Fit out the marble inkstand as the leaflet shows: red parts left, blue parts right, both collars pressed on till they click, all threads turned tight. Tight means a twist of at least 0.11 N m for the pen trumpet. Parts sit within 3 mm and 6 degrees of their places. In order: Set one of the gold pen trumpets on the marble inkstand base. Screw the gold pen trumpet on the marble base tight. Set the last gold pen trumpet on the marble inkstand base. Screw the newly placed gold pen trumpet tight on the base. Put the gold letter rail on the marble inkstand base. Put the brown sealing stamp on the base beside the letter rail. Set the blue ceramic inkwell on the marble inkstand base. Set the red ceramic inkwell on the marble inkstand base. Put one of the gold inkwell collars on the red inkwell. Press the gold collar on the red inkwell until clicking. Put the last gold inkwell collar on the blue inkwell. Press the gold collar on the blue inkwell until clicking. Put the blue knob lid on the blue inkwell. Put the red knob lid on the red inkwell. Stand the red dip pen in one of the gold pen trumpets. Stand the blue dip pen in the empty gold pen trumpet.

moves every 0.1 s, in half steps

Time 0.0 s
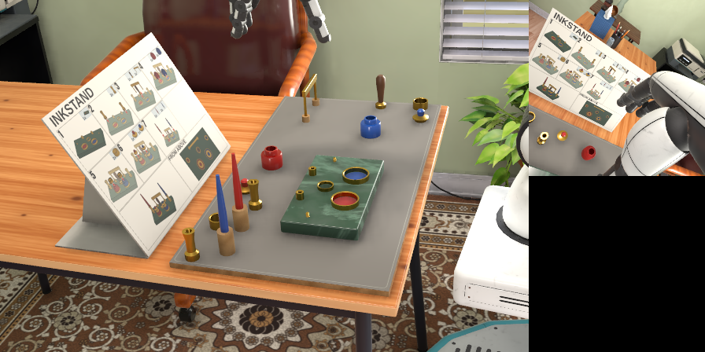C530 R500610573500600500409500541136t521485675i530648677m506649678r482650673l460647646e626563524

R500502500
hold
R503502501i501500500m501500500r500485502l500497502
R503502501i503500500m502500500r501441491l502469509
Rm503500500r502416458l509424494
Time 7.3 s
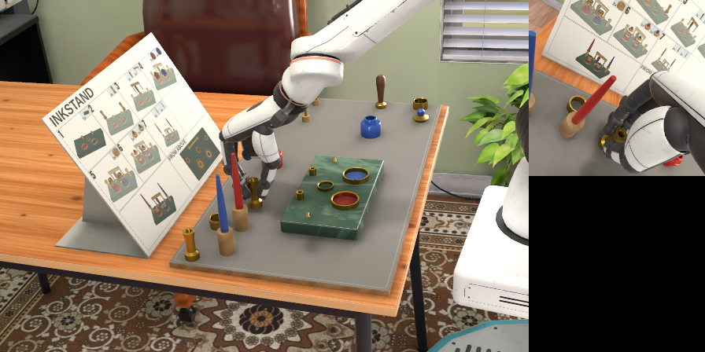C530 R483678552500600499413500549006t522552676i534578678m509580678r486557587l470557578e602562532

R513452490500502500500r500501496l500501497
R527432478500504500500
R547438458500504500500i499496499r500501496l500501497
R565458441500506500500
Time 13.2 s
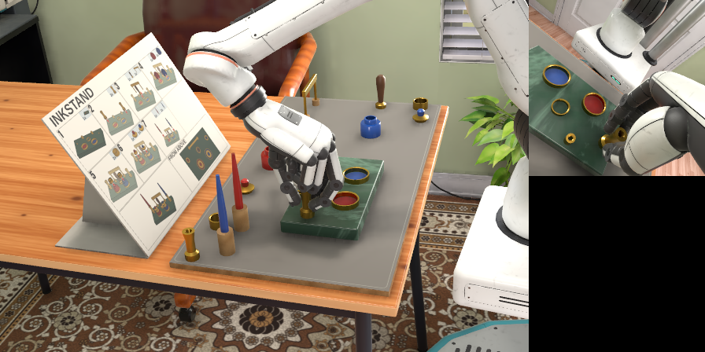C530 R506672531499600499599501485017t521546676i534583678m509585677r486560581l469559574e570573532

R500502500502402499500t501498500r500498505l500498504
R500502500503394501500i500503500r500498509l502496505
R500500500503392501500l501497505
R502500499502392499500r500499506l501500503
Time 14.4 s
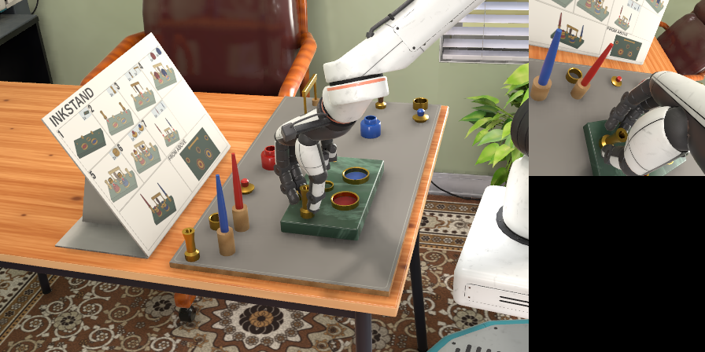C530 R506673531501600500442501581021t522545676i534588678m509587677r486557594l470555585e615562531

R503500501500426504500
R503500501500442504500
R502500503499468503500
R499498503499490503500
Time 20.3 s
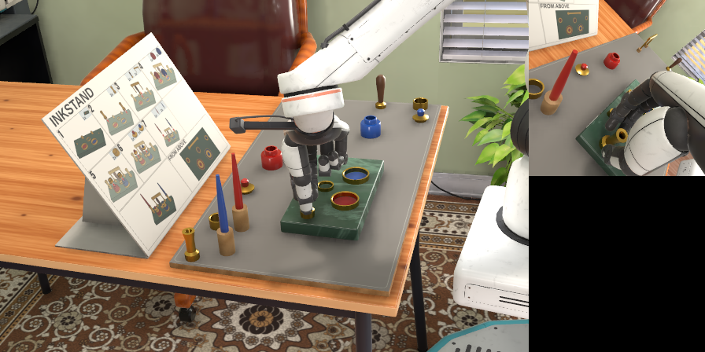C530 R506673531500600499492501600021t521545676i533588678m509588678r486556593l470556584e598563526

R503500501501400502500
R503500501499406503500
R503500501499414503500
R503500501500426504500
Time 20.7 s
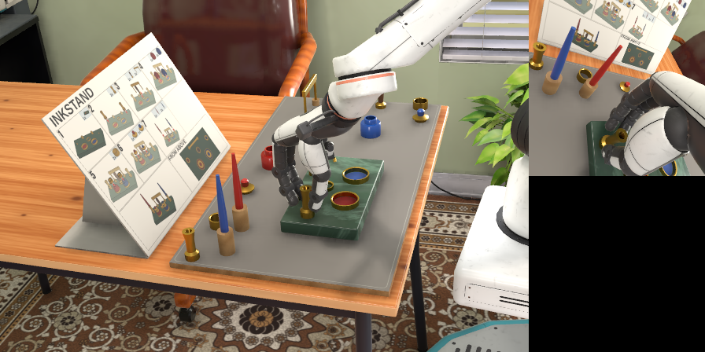C530 R506673531501600499431501572021t521545676i533588678m509588678r486557594l470556584e619562532

R503500501500442504500
R501498502500468504500
hold
R501500502501498502500
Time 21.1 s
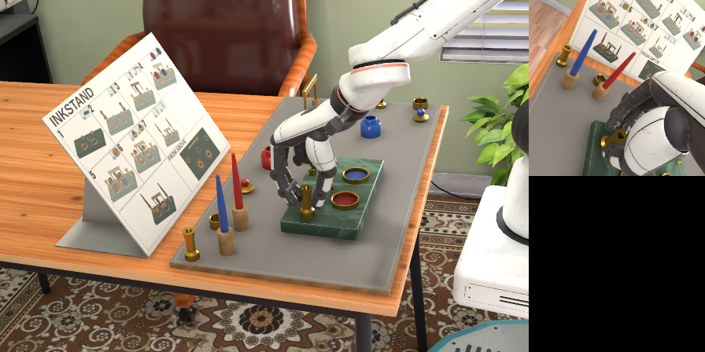C530 R506672531499600500418500557021t521545676i533588678m509588678r486557594l470556584e628563533

hold
hold
R501504502t500502501i500496500m500497500
Rt500504501i500494500m500495500
Rt500504500i500494500
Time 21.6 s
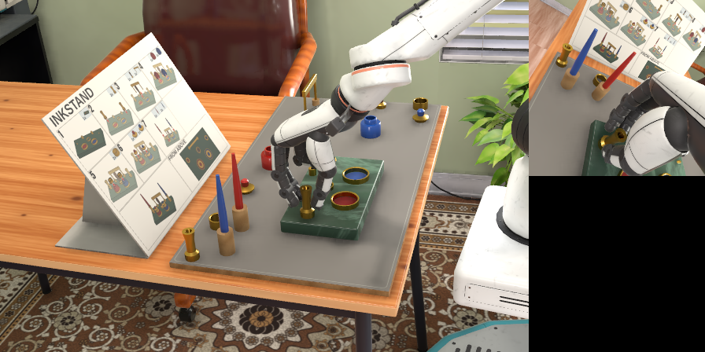C530 R506672531499600500417499556017t521547677i533584678m509585678r486557594l470556584e628563533

Rt500506500i500494500m500495500
Rt500502500i500494500m500495500
Ri500494500m500495500
Ri500494499m500495500
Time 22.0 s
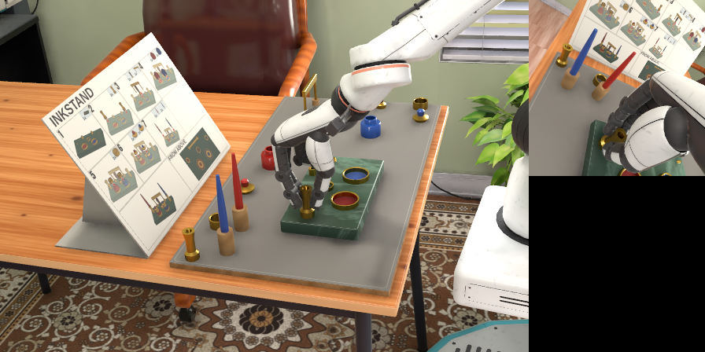C530 R506672531499600500417499556009t521549678i534578679m509579678r486557594l470556584e628563533

Ri500499499m500495500
Rt501508498i499497499m500499499
Rt501512497i499496499m500498498r500501497l500500497
R502502499500504500500r500500496l501500496
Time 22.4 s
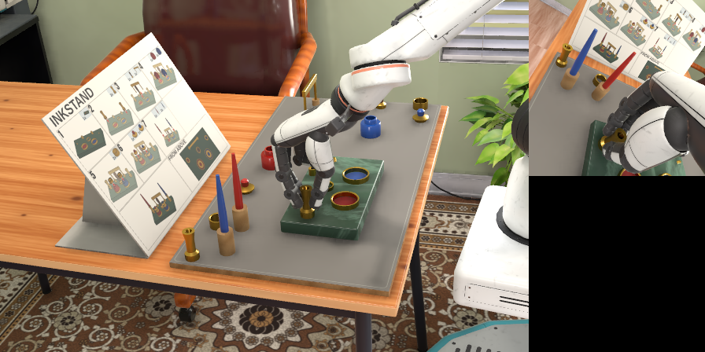C530 R506672531499600500417499556007t521549677i534577679m509578678r486557593l470556584e628563533

R500502500500524500500t501510497i499495498r500500496
R501502502499546498500m500496498r500500496l501501496
R500502500499566498500t501510497i499495498r500500496
R498502501500580500500t502511497i499494498m500495497r500500496l501501497
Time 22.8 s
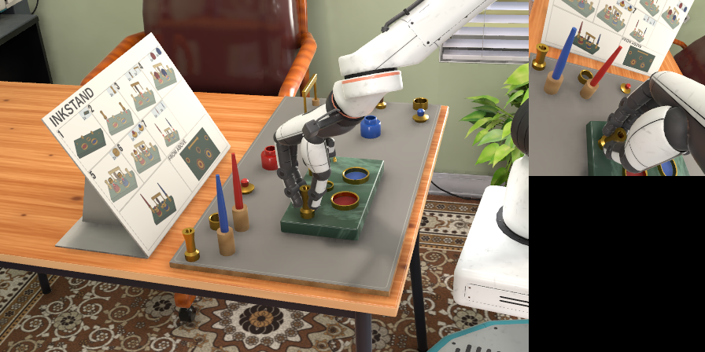C530 R506672531499600499440500580005t520551677i534576678m509578678r486557587l470556579e620562533

R498502501500590500500t502511497r499501496l500501497
R498502501499596498500t503512497r499501496l500501497
R498502501500600496500i498495498m499495498r500501496l500501497
R498502501500604496500t504512497r500501497l500501497
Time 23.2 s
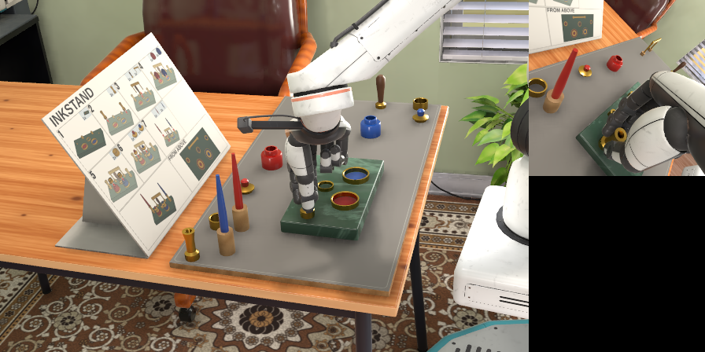C530 R506672531498600499507501600005t520551677i534575678m509579678r486557583l470558575e598563526

R498502501499606498500
R498502501499606498500r499502498l500501498
R499502503499608498500
R499502503497606499500
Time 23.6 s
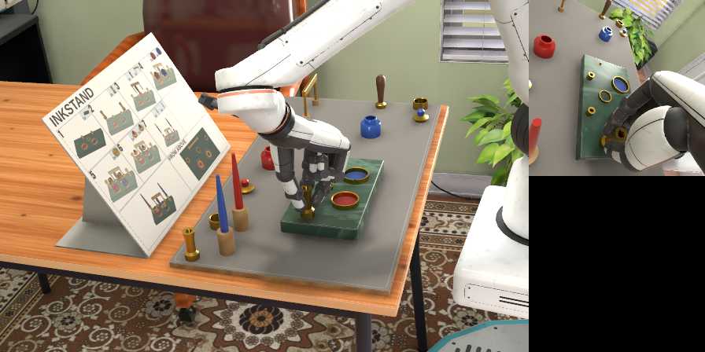C530 R506672531499600501577501564004t520552677i534576678m508579678r486559580l469559572e578569524

R499502503497608499500t504510497i498493498m500494497r500502499
R501502502497604499500
R501502502497602499500
R501502502497596502500
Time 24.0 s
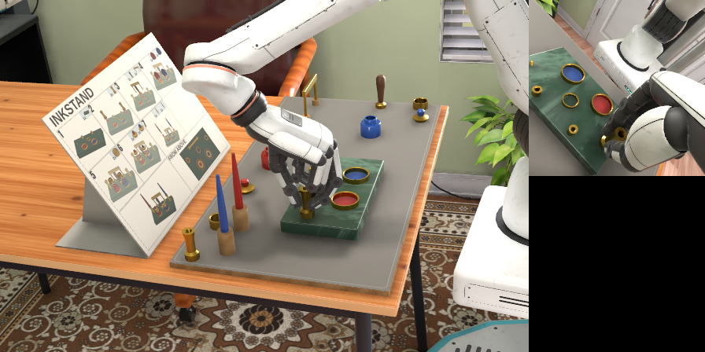C530 R506672531500600502599500490004t520552677i534577679m509578678r486561579l469559572e569573530

R501502502497584502500
R501500502497564502500
R501500502497538502500
hold
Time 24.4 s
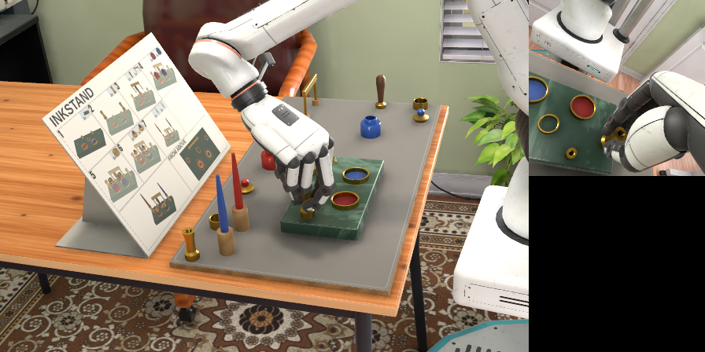C530 R506672531500600501583500444004t521552677i534577679m509578677r486561579l469559572e570572535

hold
Rt503508498i498494498m500496498
Rt501503499i499498499m500499499
Rt500499500i500501500m500501500
R500502500500496500500t500499500i500501500m500501500
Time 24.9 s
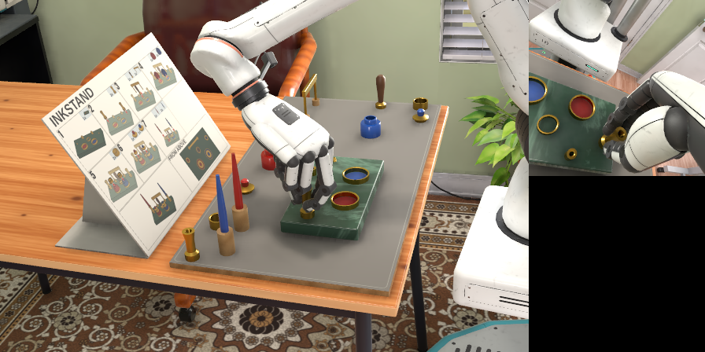C530 R506672532500600500583500444007t521551677i534578679m509580678r486561579l469559572e571572535

R500502500500472500500t500498500i500502500m500501500
R502502499499446503500t500497500i500502500m500502500
R502502499501426502500t500495500i500506500m500506500r500499502l500499502
R502502499502410499500t501495500i500511499m500509500r500496505
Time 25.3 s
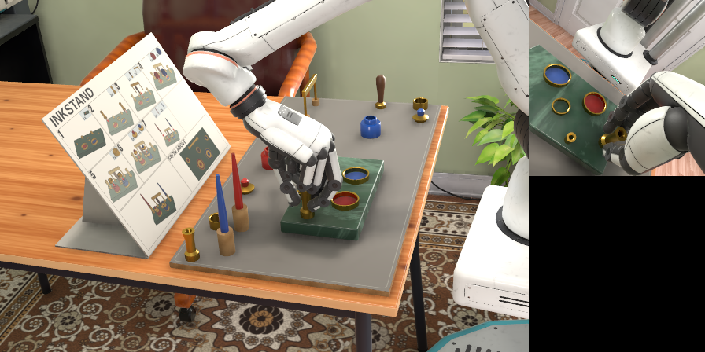C530 R506672531498600499599501485015t520547677i535583679m509584678r486560581l469559573e569573532

R502502499502402499500t501497500i499509499m500506500r500497508l500499506
R502502499502394499500i499504499m500502500r500499505l502496506
R502500499503392501500i499499500r500500504l501498508
R502500499504392500500i500498500r500500503
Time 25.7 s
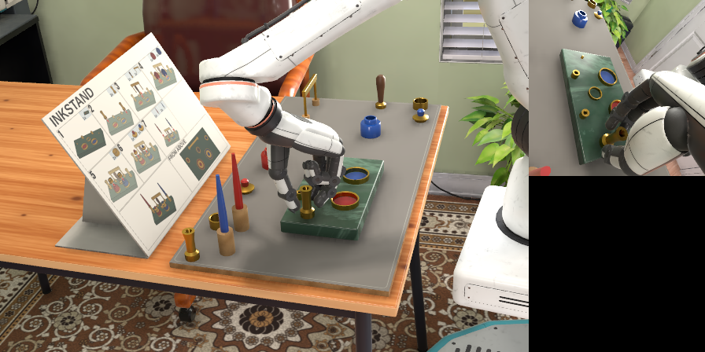C530 R506673531499600498581502559022t521545677i533589678m509588678r486558588l470555581e575570525

R504500500504392500500l500501504
R504500500503392501500r500500503l501500503
R503500501503394501500r500500503
R503500501503392501500r500500503
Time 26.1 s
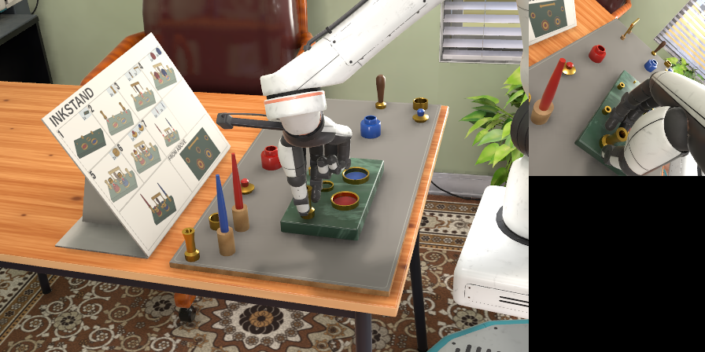C530 R506673531500600499512501599022t521545677i534588678m509588678r486557592l470555585e593564525

R503500501501396502500r500500503
R503498501501400502500
R504498503501406502500
R504500503501414502500
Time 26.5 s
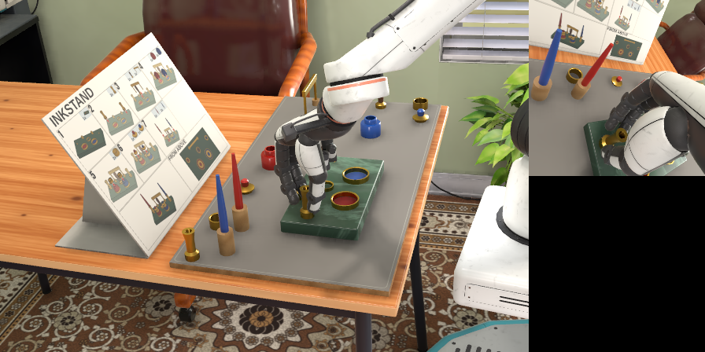C530 R506673531501600499442501582022t521545677i534588678m509588678r486557594l470556585e615562531

R503500501500428504500
R503500501500442504500
R501500502499466503500
R501500502
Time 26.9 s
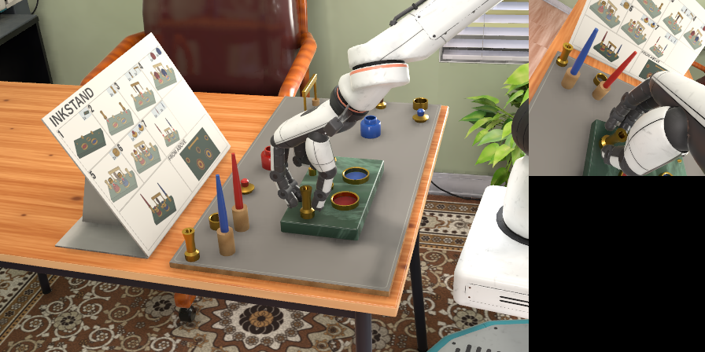C530 R506672531500600499417500556022t521545677i534588678m509588678r486557594l470556585e627563533

hold
R501502502501500502500
hold
hold
Rt500503500i500497500m500498500
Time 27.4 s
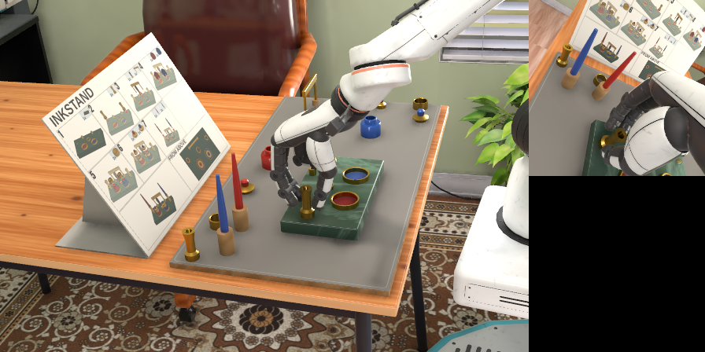C530 R506672531499600500417499556022t521545677i534588678m509588678r486557594l470556585e628563533

Rt500506500i500495500m500495500
Ri500494500
Rt500505500i500494500m500495500
Rt500500499i500494500m500495500
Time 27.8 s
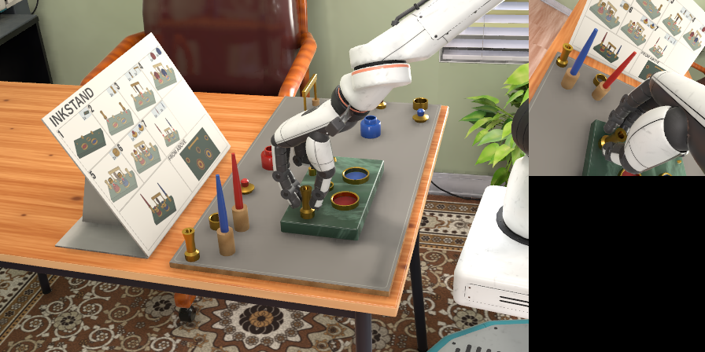C530 R506672531499600500417499556012t521549677i534582678m509583678r486557594l470556585e628563533

Ri500494500m500495500
Ri500494500m500495500
Rt500501500i500498499m501500500
Rt500505499i499498499m500499499r500500499l500500499
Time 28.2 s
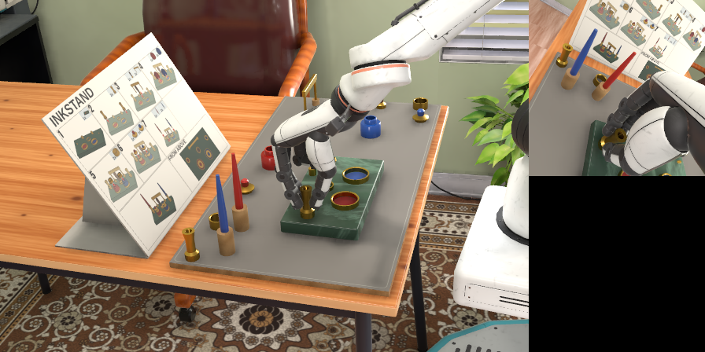C530 R506672531499600500417499556008t521548676i534576679m509579678r486557594l470556585e628563533

Rt501509498i499498498m500498498r500500496l500500496
R502502499500504500500t501511497i498496498m499496497l501500496
R500502500500524500500t501507499i499497499m500497499r500500496l501501496
R500502500500546500500i499496499r500500496l501501496
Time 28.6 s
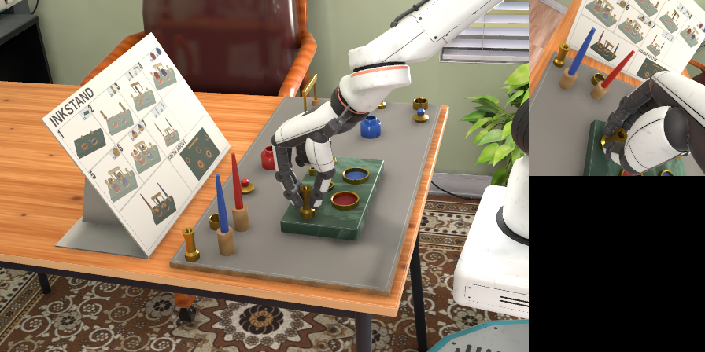C530 R506672531499600500422499562006t521551676i534577678m509579677r486557590l470556581e626563533

R500502500500566500500t501506498r500500496
R500502500499580498500t501508498m500495498r499501496l500501497
R498502501499590498500t501509497i499495498r499501496l500501497
R498502501501596497500r500501496l500501497
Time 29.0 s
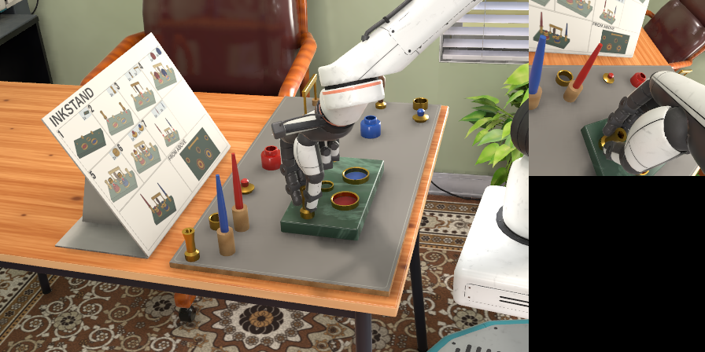C530 R506672531498600499469500595006t521550676i534577678m509579678r486558585l470557577e610562530

R500502500501602497500t502509497r500501496l500501497
R500502500499606498500r500501497l500501497
R498502501498608497500
R498502501498604497500r499502498l500501499
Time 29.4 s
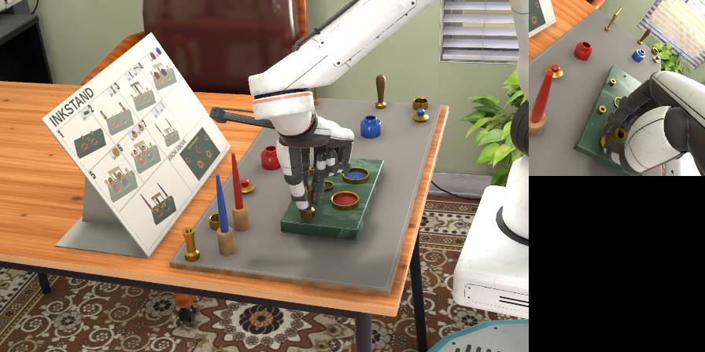C530 R506672531498600500547501588006t521551676i534577678m509579678r486559581l469559573e586566524

R500502500499604498500
R500502500497606499500m499494497
R501502502497608499500
R501502502497606499500
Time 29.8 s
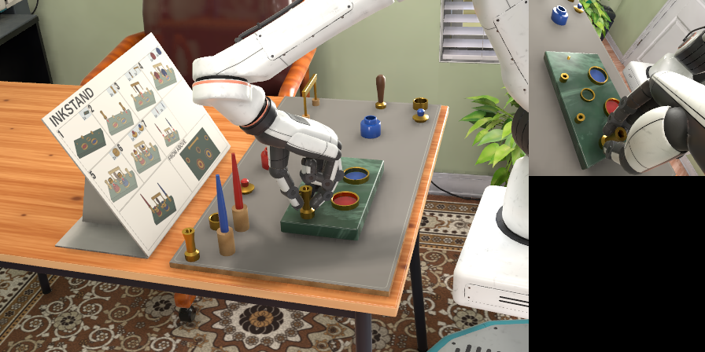C530 R506673531499600501596500527005t521551676i534577678m509579678r485560580l469559572e571572526

R501502502497600502500
R501500502497594502500
R501500502497580502500
R500500500497566502500
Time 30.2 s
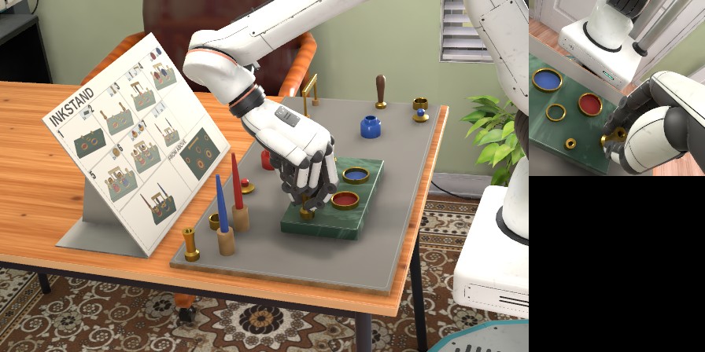C530 R506673531500600501591501458005t521552676i534577678m508578677r485560580l469559572e569573534

R502500499497536502500
R502500499497510502500i498493498r500501499
hold
hold
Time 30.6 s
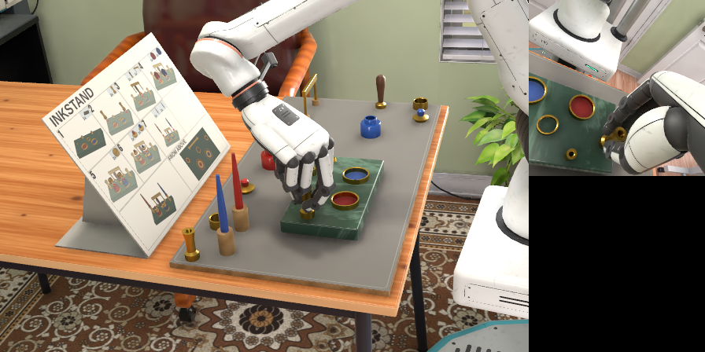C530 R506673531500600500582500443005t522552676i534577678m508578677r486561579l469559572e571572535

Rt501504499i499497499m500498499
Rt500501500i500501500m500499500r500499500
Rt500499500m500501500
R500500500500496500500t500498500i500502500m500502500
R502502499500472500500t500498500i500502500m500502500
R502502499501446502500t500497500i500503500m500503500
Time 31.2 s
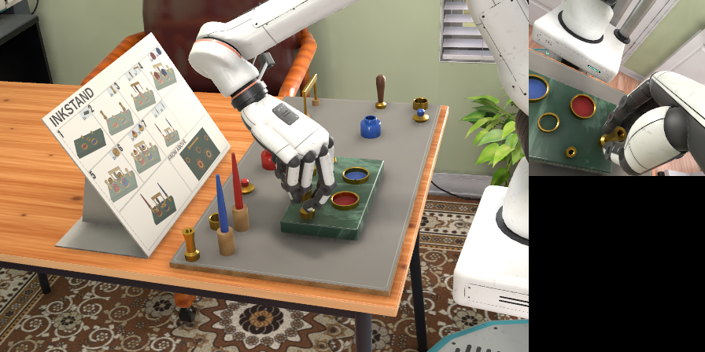C530 R506673531500600500587500450010t522549676i535580679m508580678r486560580l469559573e570572535

R502502499501424502500t500495500i500511500m500508500r500499505l501497503
R502502499500408500500t500497500i500510499m500507500l500498504
R502502499502400499500i499505499r500496506l501497508
R503500501502394499500r500499508l501500505
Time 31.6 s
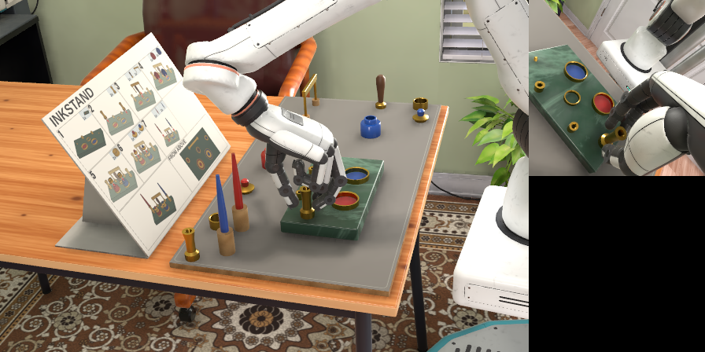C530 R506673531499600499599502513022t522545676i535590678m509588678r486558585l469557577e570572528

R503500501503392501500i499498500l501500503
R503500501504392500500r500501505l501500502
R503500501504390500500r500500503l500500502
R503500501503392501500l500500502
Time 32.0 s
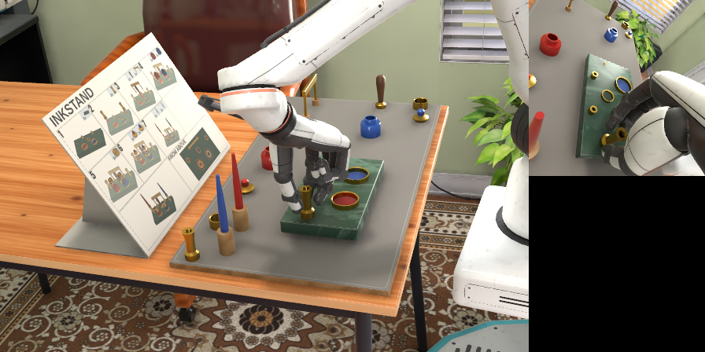C530 R506673531499600499559502581021t522545676i534588678m509588678r486557592l470556582e583567524

R503500501503392501500r500500502l500500502
R503498501503392501500
R503498501503394501500
R503500501503400501500l501499501
